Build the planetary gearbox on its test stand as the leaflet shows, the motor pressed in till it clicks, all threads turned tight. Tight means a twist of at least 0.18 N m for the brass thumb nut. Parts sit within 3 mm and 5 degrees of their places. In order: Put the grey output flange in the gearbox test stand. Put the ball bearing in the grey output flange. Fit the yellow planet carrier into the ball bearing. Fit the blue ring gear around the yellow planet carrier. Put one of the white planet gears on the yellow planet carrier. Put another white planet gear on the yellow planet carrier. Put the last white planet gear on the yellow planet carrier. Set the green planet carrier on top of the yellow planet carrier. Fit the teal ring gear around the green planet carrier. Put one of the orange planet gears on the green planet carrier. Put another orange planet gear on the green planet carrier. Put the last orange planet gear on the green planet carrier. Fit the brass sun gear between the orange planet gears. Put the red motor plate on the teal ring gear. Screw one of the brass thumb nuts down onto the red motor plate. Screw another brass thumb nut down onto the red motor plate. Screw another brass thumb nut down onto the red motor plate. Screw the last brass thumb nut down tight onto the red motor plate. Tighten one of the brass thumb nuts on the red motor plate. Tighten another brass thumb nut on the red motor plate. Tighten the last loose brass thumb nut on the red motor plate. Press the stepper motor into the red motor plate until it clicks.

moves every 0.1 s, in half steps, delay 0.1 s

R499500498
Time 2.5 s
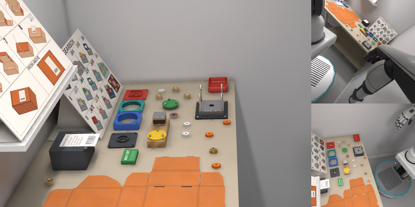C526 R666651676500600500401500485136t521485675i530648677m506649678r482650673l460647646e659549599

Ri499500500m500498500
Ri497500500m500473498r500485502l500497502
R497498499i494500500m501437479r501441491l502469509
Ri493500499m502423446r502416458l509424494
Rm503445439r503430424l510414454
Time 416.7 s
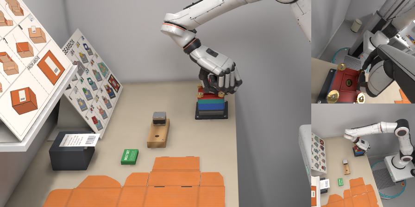C526 R542695657504600498591495458007t524545655i526585657m509563596r486559586l470557578e590592621

hold
Rt503514494i501488494m500500499r500501499l501500499
R503502500500506500500
R501502502500528500500t504515493i502487494m500500499r499500498l501500499
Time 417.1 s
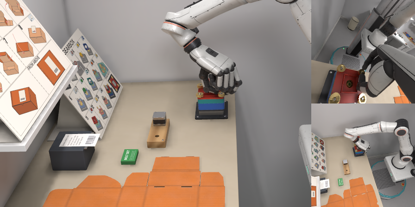C526 R542695657504600498590495456007t524545655i525585657m509563595r486559585l470557577e590593622

R500504500500552500500
R501504502498564501500t504516493i503486493m500500498l500501499
R501502502500560503500
R503502500500538503500t504517492i502485493r500501499l500500499
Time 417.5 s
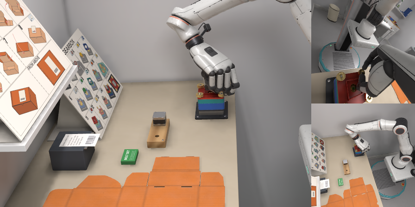C526 R542695658503600496567495426007t523545655i526585657m509563594r485559584l469558576e591593626

R503502500
Rt506519491i503484492m500500499r500501498l501500499
hold
Rt504515493i502487494
Rt501505498i500495498r500500501l500500501
R503500500500494500500t499499500i499500500m500500501
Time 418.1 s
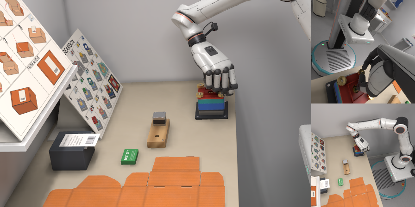C526 R541695658502600496559496419007t523545655i526585657m509563592r486560582l469558575e593593627

R503498498500456500500t500498500i500501500
R503496498500416500500t500497500i500503500
R503494498502398499500t500496500i499505500m500500501r500499501
R504496499502392499500t501498500i499506500m500499506r500499503l500499502
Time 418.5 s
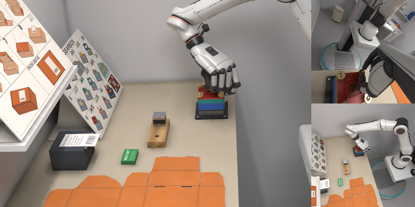C526 R542695658503600496581496442009t522544655i525586657m509563593r486560583l469558576e591593624

R504498499502392499500m500500508l500500504
R504498499502392499500t502500500m500500508r500500503l501498507
R503498500502392499500t501500500m500500506r500500503
R504496502503392500500m500500503r500500503l501498504
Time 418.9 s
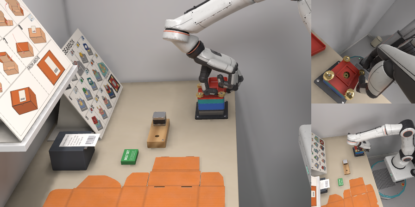C526 R543695658504600499598497519014t523542655i524592657m509562601r486559586l469557580e596588613

R504496502503392500500m500500502r500500503l501500502
R504496502503394500500m500500502r500500503
R501500502503394500500i500499500r500500503
R501502502501394502500t500503500i500497500r500498503
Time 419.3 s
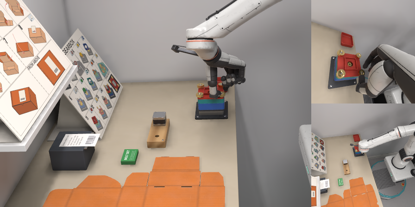C526 R543695659503600502554496584014t524541655i524592657m509562605r486559590l470556584e615581603

R501502502501400502500t501505500i501495500
R501500502502408503500t500504500i501495500
R502500499501434504500t500499500i501494500
R503498500501470504500t500497500i501495500
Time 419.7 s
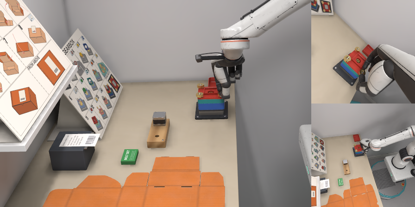C526 R543696659501600504482496598008t525545655i525588657m509562606r486557593l470556584e637579597

R501498502501496502500t500498500i500499499
R500500500501506502500t500504498i500496497m500500498r500501499l500500499
R500500497501524502500t500506498i500495497m500500496r500501497l500500498
R502500499500546500500r500501497l500500497
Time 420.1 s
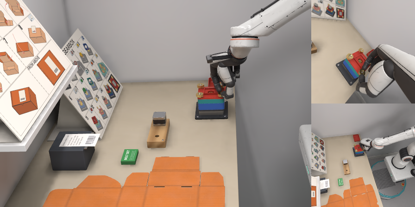C526 R543696659499600504471496596008t524544654i525585656m509562605r486557593l470556584e641580595

R500500497500558500500m500500497r500500497
R500500497500562500500t501504499i501494498m500500498r500500498l500500498
R500502497499564498500t502505499m500500498r500500498
R500502497499564498500t503506498m500500498r500501498l501501498
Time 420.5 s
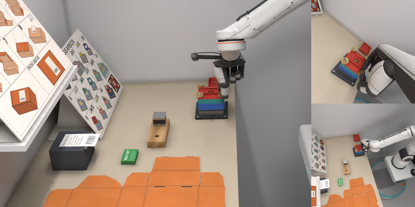C526 R543695659500600505510495599007t523545654i525585656m509562601r486557590l470556581e631579599

R498502497499564498500t503507497i501493497m500500498
R498502497499564498500t503509497i501492497r500501498
R499504498498562497500
R499502498499564498500i502491496m500500499l500500499
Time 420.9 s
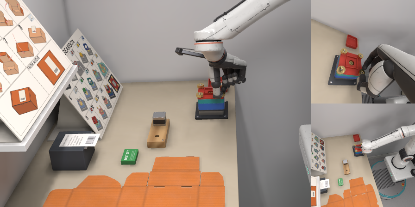C526 R543695658502600504554496584006t523546654i525584657m509562599r486558588l470557579e615581603

R499502498499546498500t504510496i502490495m500500498
R499504498497522500500
Rt505511496i502489495r499500499l500500499
hold
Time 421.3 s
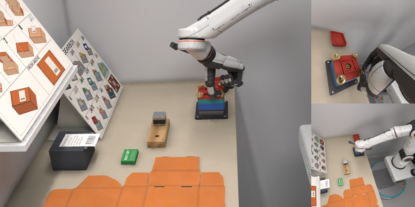C526 R543695658503600503578496562006t522546654i526585657m509562597r486558587l470557578e606583606

Rt505512495i502488494m500501499r500501498l500500499
R498502501500518500500
R497502500500544500500t505513494i501486493m500500498l501500499
R497502500499560498500
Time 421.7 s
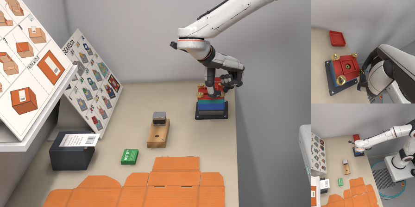C526 R543695658503600502581496558006t522546654i526585657m509563596r486559585l469557577e605584607

R497502500499566498500t506515494i503485493r499500499l501501499
R500502500500550500500
R500502500498524501500t506516493i503484492m500501499r500501498l500501499
hold
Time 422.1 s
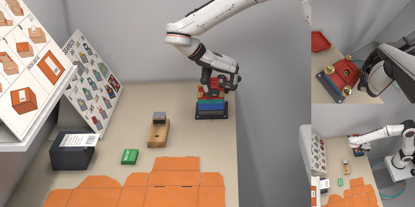C526 R543695658505600501598495520006t521546654i526585657m509562595r486559584l470558576e596588612

Rt507517492i502483491m500501498l500500499
hold
R500504500500518500500t508518492r499500499l501500499
R500504500500546500500t508519491i504482490m500500499
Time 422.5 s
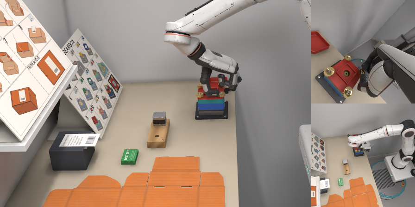C526 R543695658504600501598496518006t521546654i525585657m509563593r486560583l469558575e596588613

R498504501499562498500
R498504501497566500500t508520491i504481490m500500499r500501499l500500499
R500504503498550501500
R501504502498524501500t510521490i502479489m500500499r500501498l500501499
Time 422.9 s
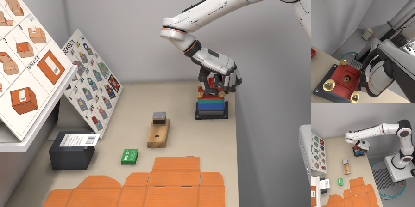C526 R542695657505600499598495479006t520546654i528585657m509563592r485560582l469558575e591591618

Rt511522489i501479488m500500499
Rt511523489i500478487m500500498l500501499
hold
R502504503500518500500i504479488m500501499r500501499
